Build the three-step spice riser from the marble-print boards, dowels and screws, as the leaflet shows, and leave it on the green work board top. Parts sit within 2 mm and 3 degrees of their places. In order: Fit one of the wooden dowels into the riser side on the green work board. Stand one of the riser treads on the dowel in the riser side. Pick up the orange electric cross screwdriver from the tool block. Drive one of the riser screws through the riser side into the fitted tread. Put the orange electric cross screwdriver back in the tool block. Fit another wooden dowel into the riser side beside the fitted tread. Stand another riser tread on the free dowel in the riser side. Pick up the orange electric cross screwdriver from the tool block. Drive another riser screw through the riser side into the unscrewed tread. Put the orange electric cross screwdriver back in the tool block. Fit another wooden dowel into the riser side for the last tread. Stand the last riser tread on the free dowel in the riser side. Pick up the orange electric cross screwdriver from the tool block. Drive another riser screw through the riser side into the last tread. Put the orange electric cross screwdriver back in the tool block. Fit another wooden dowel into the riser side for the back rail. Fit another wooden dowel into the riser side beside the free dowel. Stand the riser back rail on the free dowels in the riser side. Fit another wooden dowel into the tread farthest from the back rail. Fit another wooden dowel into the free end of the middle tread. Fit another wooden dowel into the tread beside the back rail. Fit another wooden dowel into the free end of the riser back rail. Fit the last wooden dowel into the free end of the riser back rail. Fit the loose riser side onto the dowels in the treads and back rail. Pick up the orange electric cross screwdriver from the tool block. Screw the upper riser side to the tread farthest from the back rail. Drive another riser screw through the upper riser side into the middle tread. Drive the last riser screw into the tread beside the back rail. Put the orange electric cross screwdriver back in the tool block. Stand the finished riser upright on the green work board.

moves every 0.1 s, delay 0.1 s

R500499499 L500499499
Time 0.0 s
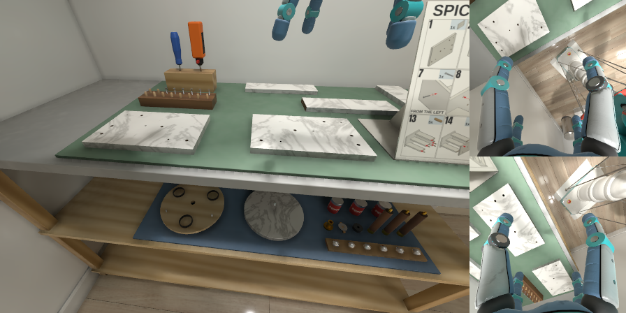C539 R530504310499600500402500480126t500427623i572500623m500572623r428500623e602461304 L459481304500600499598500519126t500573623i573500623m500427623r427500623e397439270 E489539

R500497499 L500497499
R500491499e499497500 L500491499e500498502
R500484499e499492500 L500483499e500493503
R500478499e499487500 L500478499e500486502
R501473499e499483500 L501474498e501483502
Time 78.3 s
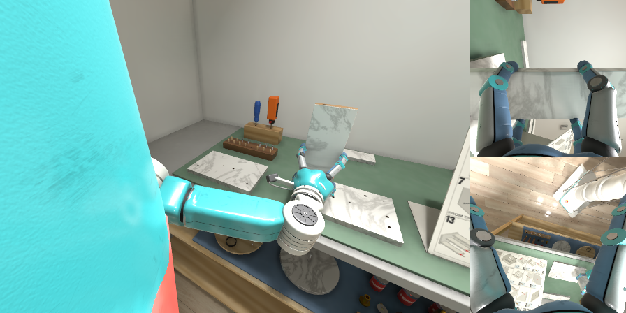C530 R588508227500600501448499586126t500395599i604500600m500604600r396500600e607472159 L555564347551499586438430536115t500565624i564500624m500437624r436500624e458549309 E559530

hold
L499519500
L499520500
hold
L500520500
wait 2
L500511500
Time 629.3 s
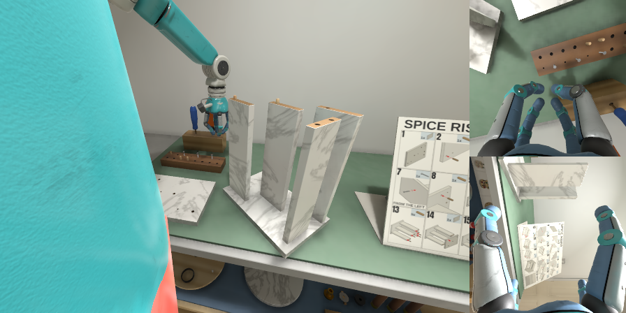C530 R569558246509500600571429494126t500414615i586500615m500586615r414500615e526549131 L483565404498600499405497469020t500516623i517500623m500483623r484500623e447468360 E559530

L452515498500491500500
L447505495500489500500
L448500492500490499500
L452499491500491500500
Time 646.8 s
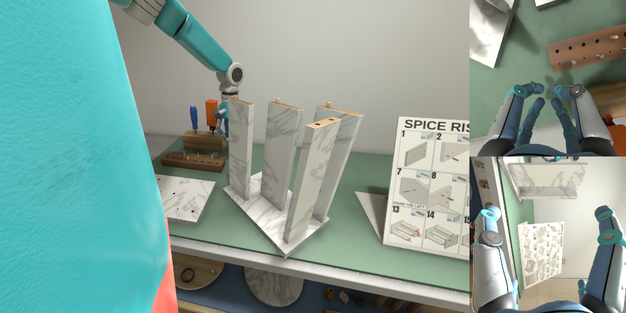C530 R569558246509500600571429494126t500414615i586500615m500586615r414500615e526549131 L494569403497600498406497466019t500516623i517500623m500484623r483500623e456473361 E559530

L451510499500492500500e472497498
L448503496500491499500e469490496
L445501493500491499500
L449499491500492500500
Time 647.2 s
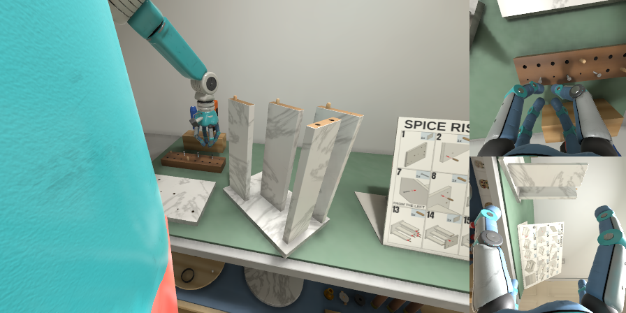C530 R569558246509500600570429494126t500414615i586500615m500586615r414500615e526549131 L472574403498600499411498454019t500516623i517500623m500484623r483500623e445472360 E559530

L456498491500493500500
L468499492500495500500
L479499494500496500500
L491499497
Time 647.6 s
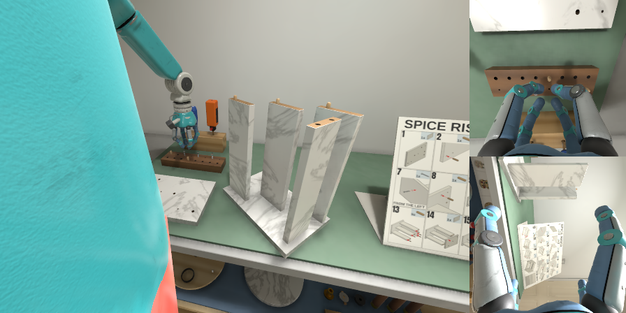C530 R569558246509500600570429494126t500414615i586500615m500586615r414500615e526549131 L456574399498600499416498446019t500516623i517500623m500484623r483500623e433467357 E559530

L497499499
hold
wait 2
L500503500
L501507500
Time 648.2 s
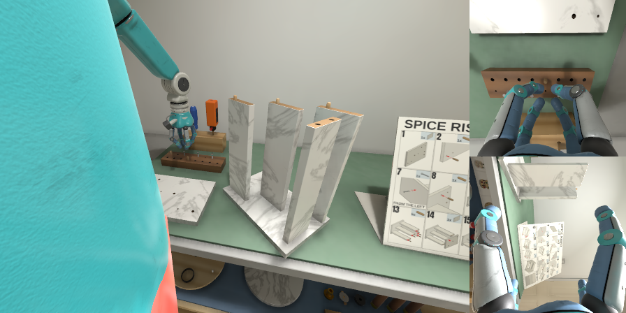C530 R569558246509500600570429494126t500414615i586500615m500586615r414500615e526549131 L454574399498600499416498445019t500516623i517500623m500484623r483500623e432467357 E559530

L502513500501501499500
L502518500
L502521499
L501521500
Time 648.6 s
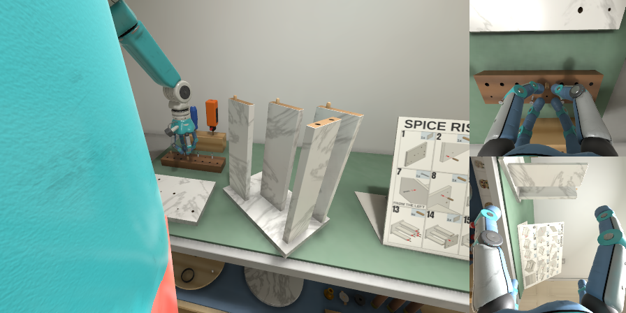C530 R569558246509500600570429494126t500414615i586500615m500586615r414500615e526549131 L455581399499600499416499446019t500516623i517500623m500484623r483500623e434471358 E559530

L500517500
L500511500501500499500
L500506499
L499503499500500500500
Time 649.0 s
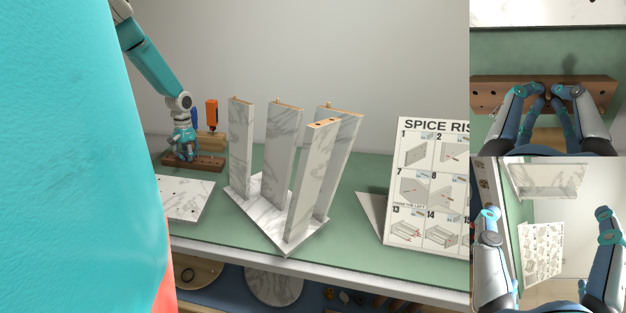C530 R569558246509500600570429494126t500414615i586500615m500586615r414500615e526549131 L455588399500600500416500446019t500516623i516500623m500484623r483500623e436477358 E559530

hold
hold
L500500500t500501500
L500498500t500496500i496500500m500504500r504500500
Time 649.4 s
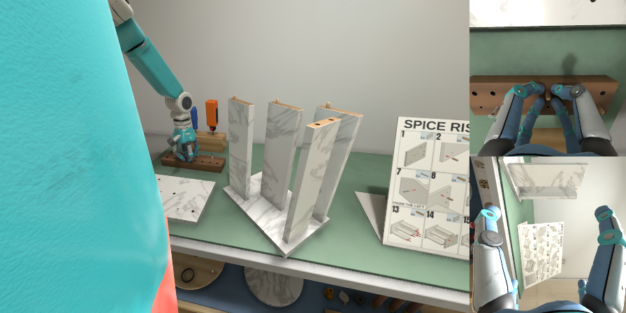C530 R569558246509500600570429494126t500414615i586500615m500586615r414500615e526549131 L455588399500600500416500446019t500516623i516500623m500484623r483500623e436477358 E559530

Lt500495500i495500500m500505500r505500500
Li495500500r505500500
L499498499t500495500i495500500m500505500r506500500
Lt500495500i495500500m500505500r506500500
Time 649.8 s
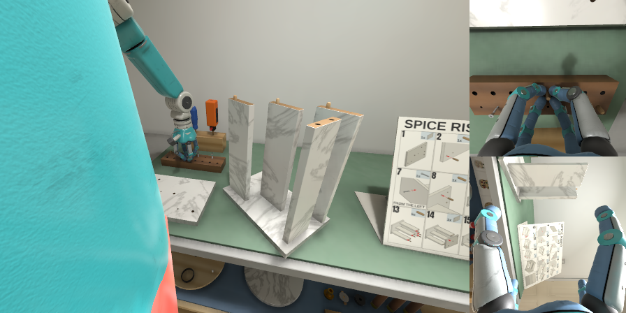C530 R569558246509500600570429494126t500414615i586500615m500586615r414500615e526549131 L455588399500600500416500446010t500512623i512500623m500488623r487500623e436477358 E559530

Lt500495500i495500500m500505500r506500500
Li494500500m500502500r506500500
Lt500498499i496500498m500504498r504500498
Lt500494496i492500494m500510494r509500494
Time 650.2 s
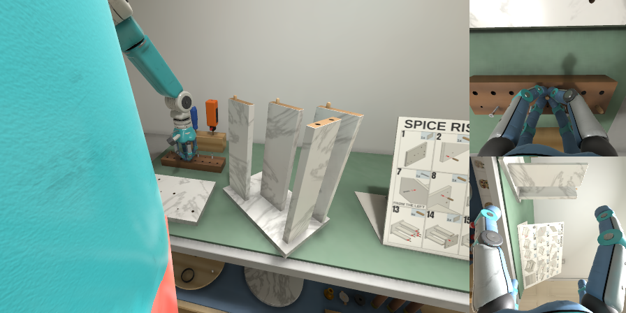C530 R569558246509500600570429494126t500414615i586500615m500586615r414500615e526549131 L455587399500600500416500446005t500509624i509500625m500490624r491500625e436477358 E559530

Lt500491494i487500491m500514491r514500490
L500499500m500513493r514500492
L500495500i489500494r513500493
L500491500e501492501
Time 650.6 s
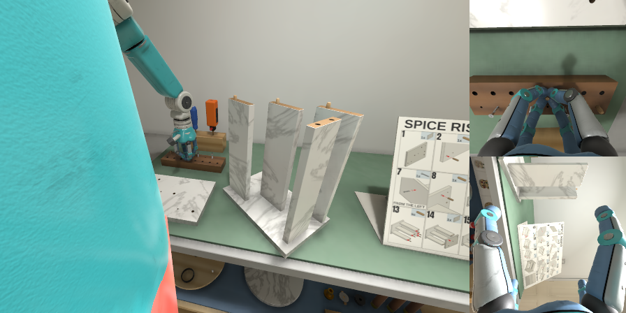C530 R569558246509500600570429494126t500414615i586500615m500586615r414500615e526549131 L455587399500600500416500446003t500508623i508500623m500491623r492500623e436477358 E559530

L500486500t500493496
L500482500
L499477499
L499475499
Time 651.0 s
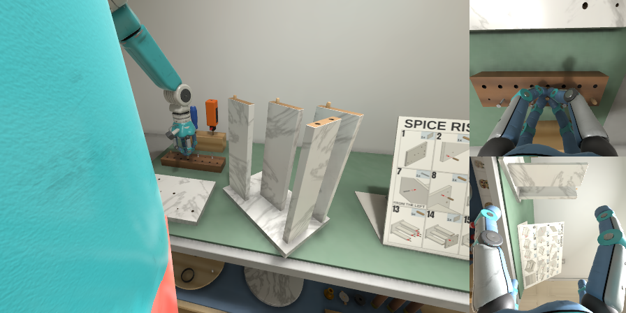C530 R569557246509500600571429494126t500414615i586500615m500586615r414500615e526549131 L455581399500600500416500446003t500508623i508500623m500491623r492500624e435472358 E559530

L500483500
L500493500
L500499500
hold
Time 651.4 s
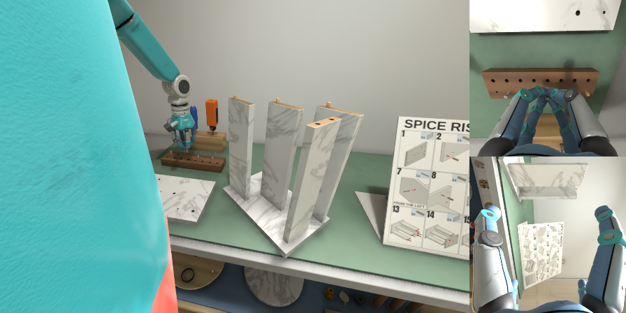C530 R569557246509500600570429494126t500414615i586500615m500586615r414500615e526549131 L455575399500600500416500446003t500508623i508500623m500491623r492500624e432467357 E559530

hold
hold
L507499501500499500500t500488493i483500489m500519488r519500488
L516499502500498500500t500484489i477500483m500525482r525500481
L531499503500497500500t500483489i476500483m500525481r526500481
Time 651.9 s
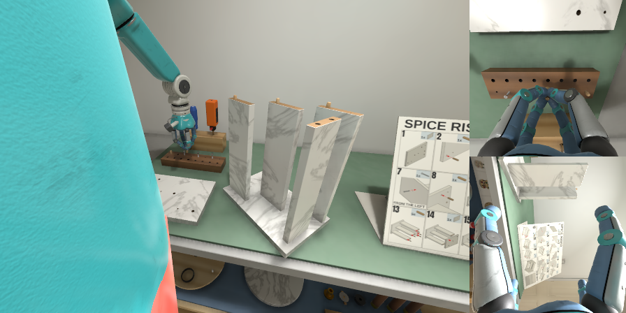C530 R569557246509500600570429494126t500414615i586500615m500586615r414500615e526549131 L456576399500600500416500445003t500508623i508500623m500491623r492500623e433468357 E559530

L543498503500496500500
L552499501500494500500
L556498499501494500500m500525482e534507506
L557495496501494500500e536504505
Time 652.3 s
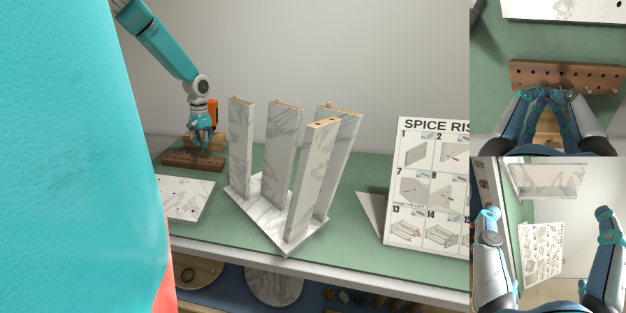C530 R569557246509500600570429494126t500414615i586500615m500586615r414500615e526549131 L473576400500600500420499440002t500507622i507500622m500492623r492500623e442471360 E559530

L555491494500494500500e533502503
L549482490500494500500e526495501
L544472487500495499500e519486500
L539462483500496499500
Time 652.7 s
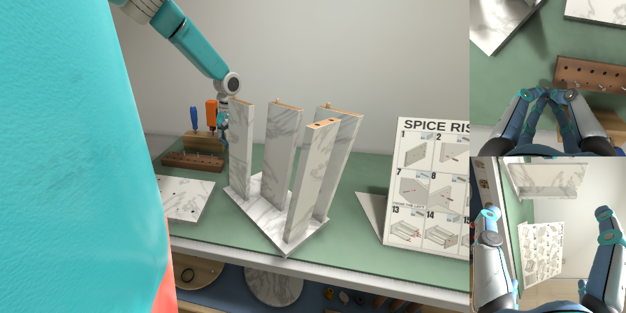C530 R569558246509500600570429494126t500414615i586500615m500586615r414500615e526549131 L497572397499600500426499433002t500507622i507500622m500492623r492500623e456472361 E559530

L535456481500496500500
L533454480500496500500
L532455480500496500500
L530456479500496500500
